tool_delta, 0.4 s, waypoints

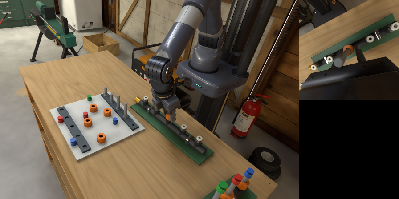R 123 502 579, 30 94 18, 51 1 -86, 37. Base. Camera 577, 6 60 80, 100 -10 0

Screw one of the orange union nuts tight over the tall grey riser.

R502504501535500403500
